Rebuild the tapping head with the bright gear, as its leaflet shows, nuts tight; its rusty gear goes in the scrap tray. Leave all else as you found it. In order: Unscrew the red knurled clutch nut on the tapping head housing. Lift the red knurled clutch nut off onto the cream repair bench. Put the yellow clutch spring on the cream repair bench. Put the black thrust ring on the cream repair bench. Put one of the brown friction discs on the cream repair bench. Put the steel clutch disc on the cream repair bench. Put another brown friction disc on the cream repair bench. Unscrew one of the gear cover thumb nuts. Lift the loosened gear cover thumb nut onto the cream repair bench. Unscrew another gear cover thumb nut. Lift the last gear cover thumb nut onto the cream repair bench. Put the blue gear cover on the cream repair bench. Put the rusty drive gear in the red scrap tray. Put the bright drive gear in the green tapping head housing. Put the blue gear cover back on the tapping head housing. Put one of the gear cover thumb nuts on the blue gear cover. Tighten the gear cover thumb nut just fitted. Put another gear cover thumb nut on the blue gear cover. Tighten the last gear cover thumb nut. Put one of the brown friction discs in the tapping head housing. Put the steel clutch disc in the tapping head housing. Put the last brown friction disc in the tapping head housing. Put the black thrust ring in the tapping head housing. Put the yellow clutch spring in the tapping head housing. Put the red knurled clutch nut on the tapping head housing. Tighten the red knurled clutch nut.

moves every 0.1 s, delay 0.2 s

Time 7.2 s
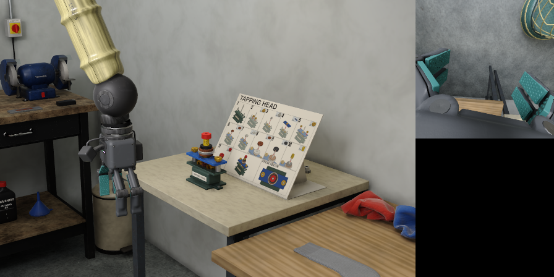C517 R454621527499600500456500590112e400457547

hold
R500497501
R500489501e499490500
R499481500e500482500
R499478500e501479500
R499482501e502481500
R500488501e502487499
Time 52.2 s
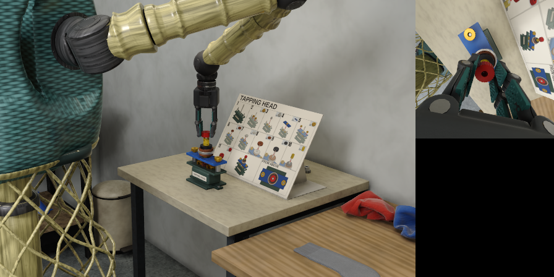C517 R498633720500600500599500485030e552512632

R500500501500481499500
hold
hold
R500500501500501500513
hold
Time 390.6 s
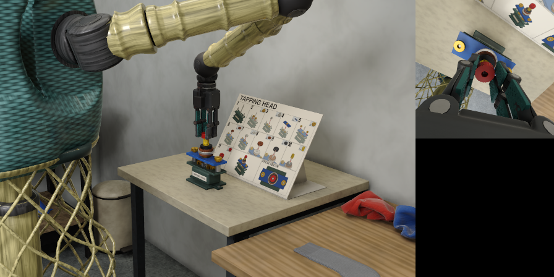C517 R498635720500600500571500429030e554517631

R499500501500549500500e501505499
R499500501500550500500
R499500501500550500500e502505497
R499500501500549500500
R499500501500549500500e502505497
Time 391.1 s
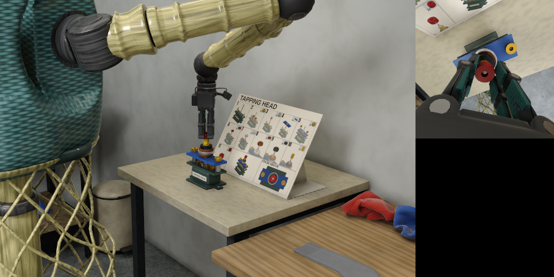C517 R498635720500600500484500401030e554519630

R499500501500549500500
R499500501500549500500e501506498
R499500501500550500500
R499500501500550500500e502506496
R499500501500549500500
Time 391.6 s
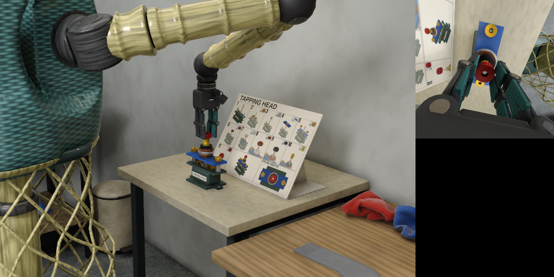C517 R498635720500600500411500455030e555522629

R499500501500549499500e502505498
R499500501500550499500
R499500501500550499500e502505498
R499500501500549499500
R499500501500549499500e502505498
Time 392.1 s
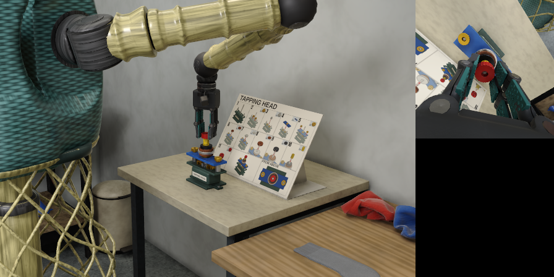C517 R498635720500600500411500547030e555524628

R499500501500550499500
R499500501500550499500e501505500
R499500501500549500500
R499500501500549500500e501505498
R499500500500549500500
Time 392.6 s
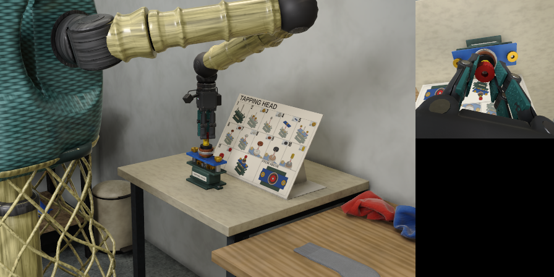C517 R498635720500600500486500599030e556527627

R499500501500550500500e501506498
R499500501500540500500
R499500501500520500500
hold
hold
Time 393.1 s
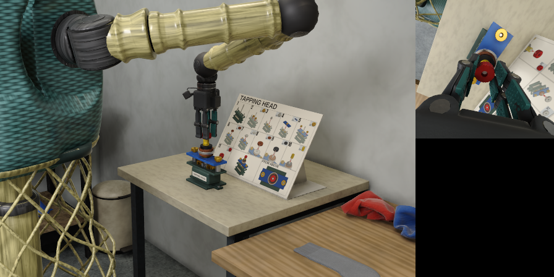C517 R498635720500600500563500578030e556529626

R499500500500500500512
hold
hold
hold
R500500500500497500500
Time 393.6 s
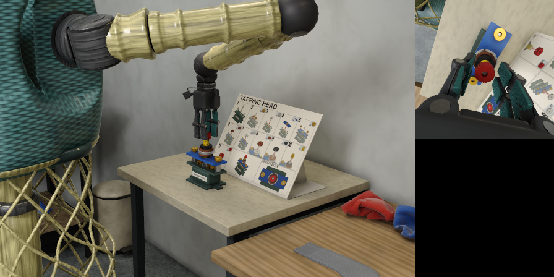C517 R498635720500600500565500576043e556529626

R500500500500481500500e500500499
R500499501500462500500
R500499501500452500500e499496503
R499499501500451500500
R499500500500451500500e499496502
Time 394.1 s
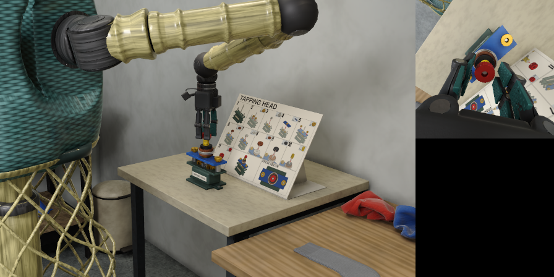C517 R499635720500600500530500595043e556529626

R500500500500451500500
R500500499500451500500e499497501
R500499500500450500500
R500500500500450500500e499496502
R499500501500451499500e500497501
